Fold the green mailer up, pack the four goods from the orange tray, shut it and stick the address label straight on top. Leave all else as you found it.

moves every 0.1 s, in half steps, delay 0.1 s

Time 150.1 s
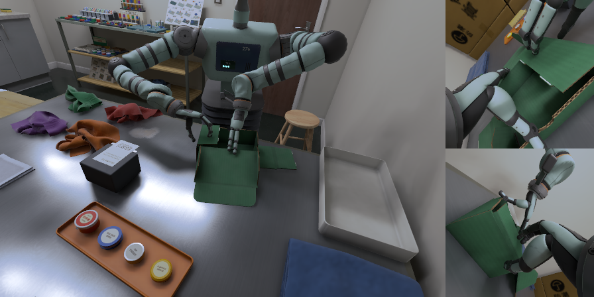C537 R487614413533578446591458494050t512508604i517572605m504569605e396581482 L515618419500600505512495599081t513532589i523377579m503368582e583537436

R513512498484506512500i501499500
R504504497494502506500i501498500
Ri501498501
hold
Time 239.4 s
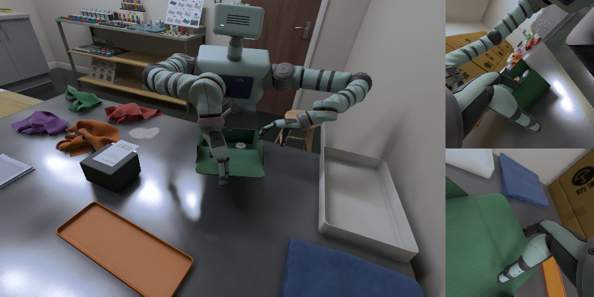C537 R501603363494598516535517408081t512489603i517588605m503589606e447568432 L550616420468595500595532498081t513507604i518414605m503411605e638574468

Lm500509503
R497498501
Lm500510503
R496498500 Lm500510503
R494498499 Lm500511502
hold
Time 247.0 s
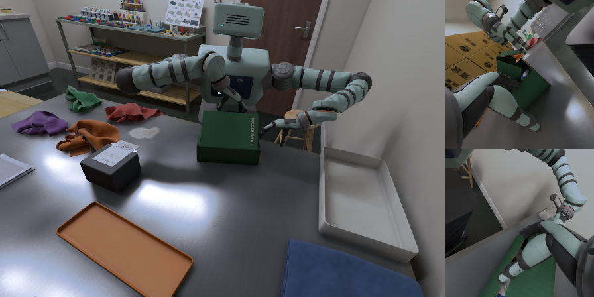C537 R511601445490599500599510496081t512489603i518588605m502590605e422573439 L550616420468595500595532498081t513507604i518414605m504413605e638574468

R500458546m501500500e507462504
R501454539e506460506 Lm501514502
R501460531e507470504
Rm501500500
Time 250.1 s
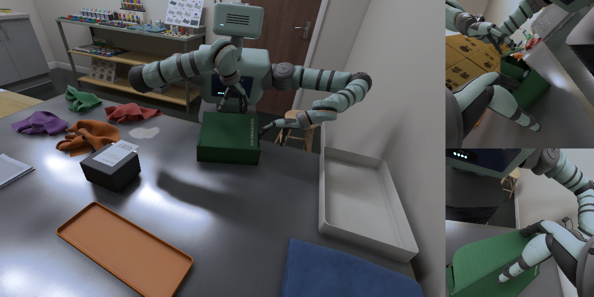C537 R511594431480597489585523547081t512489603i518588605m505590605e435571434 L550616420468595500595532498080t513507604i518414605m503414605e638574468

R498524478m498499501
R499524477e505530496
R499526481 Lm501514502
R498530492m496498501
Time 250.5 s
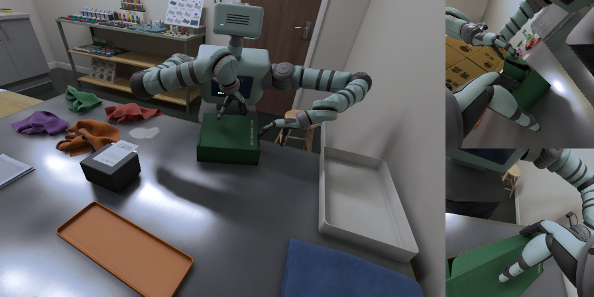C537 R511601427480597489585523548081t512489603i518588605m505591605e435577433 L550616420468595499595532498081t513507604i517414605m503414605e638574468

R498530503499502497500 Li501500500
R499524511504502489500m496496500
R497520517512502479500m496496500
R495518518516502472500m496497500 Lm502513502
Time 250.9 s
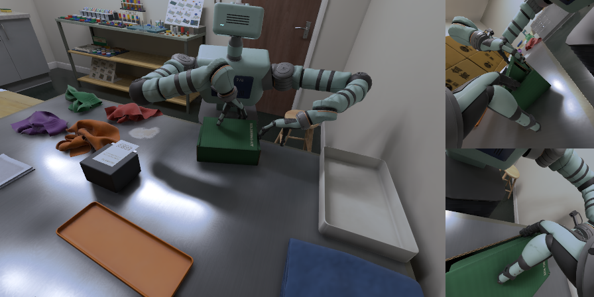C537 R511607430488599494586513549081t511488603i518588605m504590605e432586434 L550616420468595499595532498080t513507604i518414605m503414605e638574468

R494518515517502470500t502502501
R494518510516502472500
R496518507513502477500t503502501 Lm501514501
R498510503508500486500t503503501m501501500
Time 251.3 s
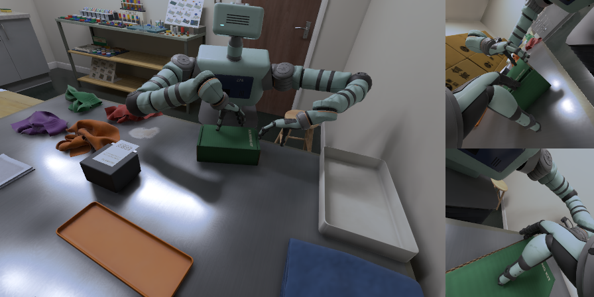C537 R511611432508600505587491548081t511488603i518588605m501588606e426598438 L550616420468595500595532498081t513507604i518414605m504413605e638574468

R499502502t503503501m503502500
Rt503503501
R499496502t503503501 L499510502
R499478502 L499494502
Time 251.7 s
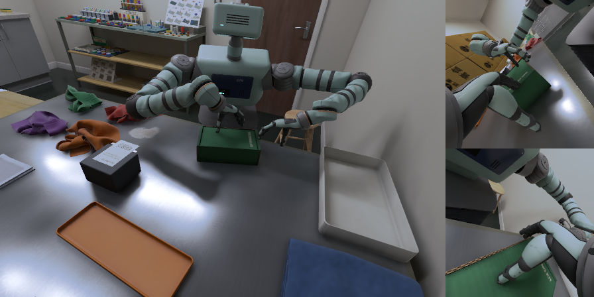C537 R511611432510599506587488548081t513489603i518588605m503589606e425599439 L550616420468595500595532498080t513507604i518415605m504414605e638574468

R500458500 L499474502i499499500
R499448502t499500500 L500458504m500506501
R498450503t498499500 L500454504m499492500
R498468503 L498470503m499489499
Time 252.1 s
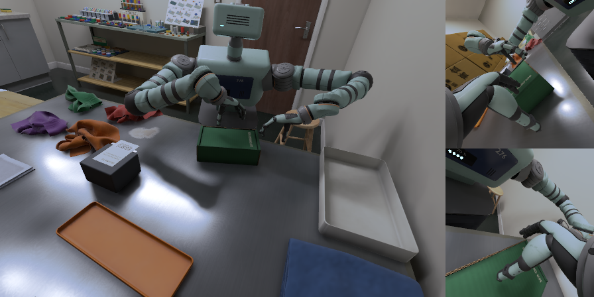C537 R511601432510599506587488548081t514490604i518588605m503589606e426592437 L550609420471596500596529498076t513507604i517414605m504424607e637571468

Rt499499500 Lm499490499
hold
hold
hold
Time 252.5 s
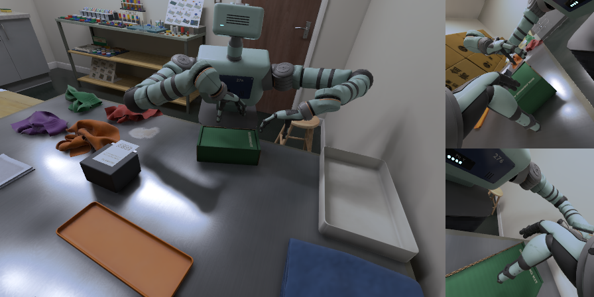C537 R511600432510599506587488548081t513490603i518588605m503589606e426591437 L550608420471596500596529498080t513507604i517414605m503414606e637571468

hold
R500498504
L499498502
R498498503
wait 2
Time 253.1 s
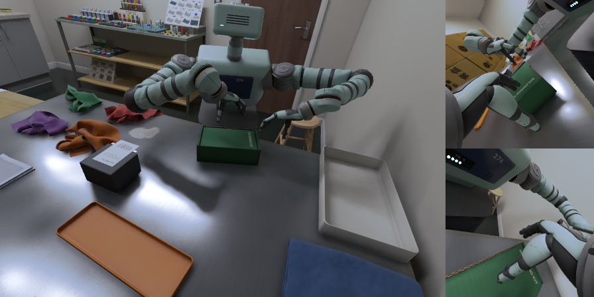C537 R511600433510599506587488548081t513490603i518588605m503589606e426591437 L550608420471596500596529498081t513507604i517414605m503414606e637571468

R499496502 L498496503
R498486503e500488504 L498486503e497506496
R499470506498500499500e498462512 L500468504e497504498
R499454506e498442520 L499452506497500501500e496498500
R499446506e500436521 L499444506e492494498
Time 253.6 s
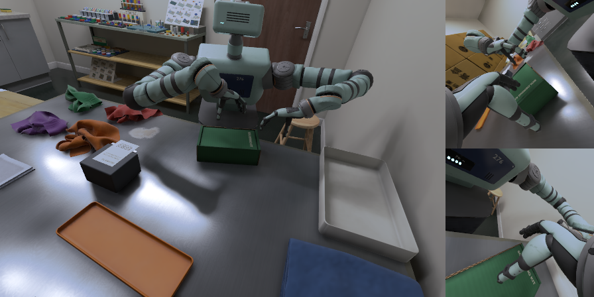C537 R511596433511599505587488548081t513490603i518588605m503589606e425583439 L550603420471596500596529498081t513507604i517414605m503414606e637570469

R498446503e503440520 L498446503e489492496
R498454499e504446518 L498454499e486490497
R498462499e505452519 L498462499e487486499
R498460499e505454519 L500462500e487484499
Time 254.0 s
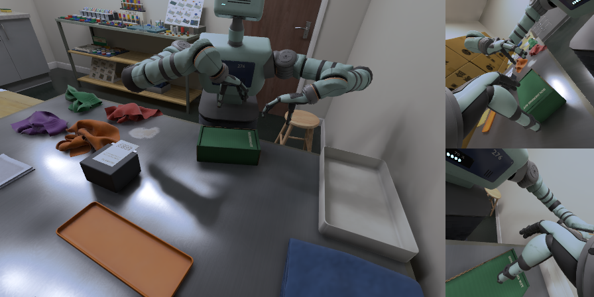C537 R511584433511599505587488548081t513490603i518588605m503589606e426570444 L550591421471596500596529498081t513507604i517414605m503414606e635567469

R499458502e506454517 L499460502e487484499
R499464502e507458516 L499464502e485486498
R498470499e507464516 L498470499501500498500e482490499
R498480499e506472515 L498480499e482496499
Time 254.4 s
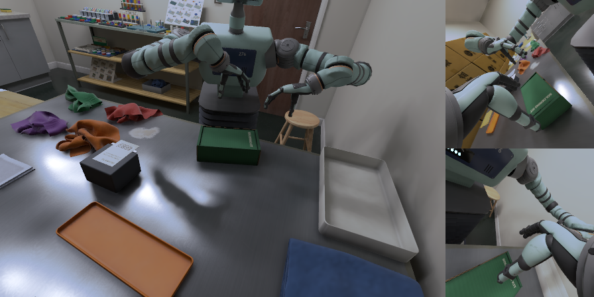C537 R511577433511599505587488548081t513490603i518588605m503589606e427562446 L550584421471596500596529498081t513507604i517414605m503414606e633564470

R498496499 L497494501502500501500e488508498
Le493512496
hold
hold
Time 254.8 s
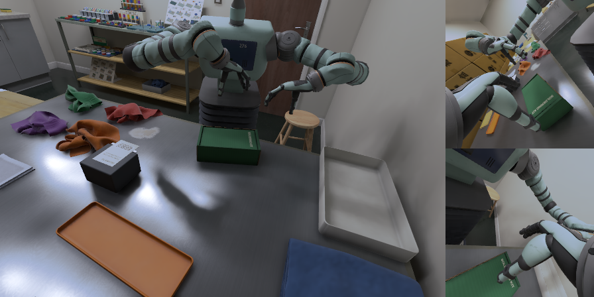C537 R511575432511599506587488548081t513490603i518588605m503589606e427558449 L550583420470595501595530498081t513507604i517414605m503414606e631564470

R498494503500500500500
R491496504498500503500t500507501i500496501m500497500 L495498504498500495500t500496500i501503500m500502499
R464504496492500514500t500513501i500491501m500491500 L486508501499500481500t500494500i501509500m500508499
R434512486486498524500t500515501i500488501m500489500 L474518497499500469500i500505500m500509500
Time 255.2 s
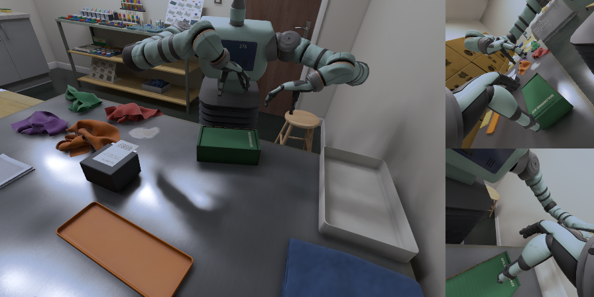C537 R509576432508600504587491548081t513493604i518585605m503588606e425557449 L550583420474597501596526498077t513505605i518416605m503415605e630563468

R422516484482498529500t500512500i500492499m500489500 L468522496498498462500t500496500i500504500m500505500
R422516484481498530500t500512500i500492499m500489500 L467522497497498460500t500499500m500501500
R424516485481498533500t500513500i500491500m500488500 L470522499498500462500t500494501i500505500m500501500
R425516483481498533500t500508500i500488500m500488500 L475520500498500467500t500497500i500502500m500502500
